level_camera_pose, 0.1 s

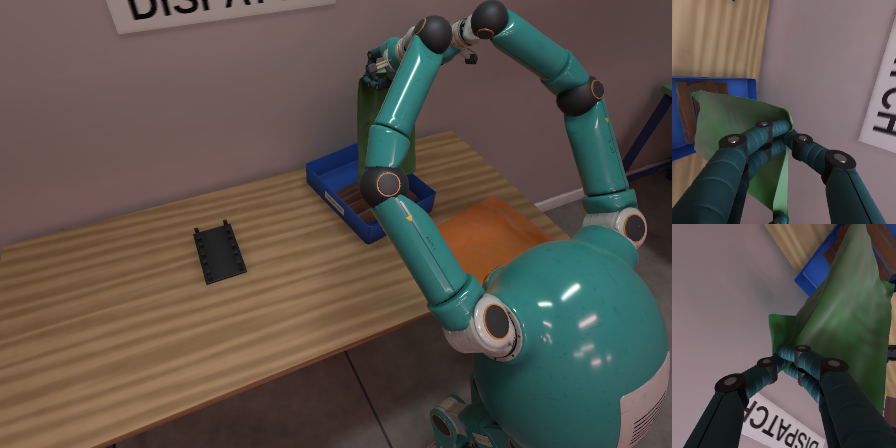R 218 469 1033, -42 65 63, -31 55 -77, 0, tips 0 -5 146, 12 0 145, -12 6 149. L 89 469 943, -42 66 63, -37 -75 54, 0, tips 0 6 145, 12 -2 146, -12 -3 147. Base. Camera 977, 1 72 69, 100 -1 0
R555617508458565563469555423000t500500500i500500500m500500500 L522617486458566563463425554000t500500500i500500500m500500500 B500500500

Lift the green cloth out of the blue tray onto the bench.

R555616508457564564468556423000t500512494i500495498m500486494 L522616486458564564464423553000t500489495i500508496m500510496
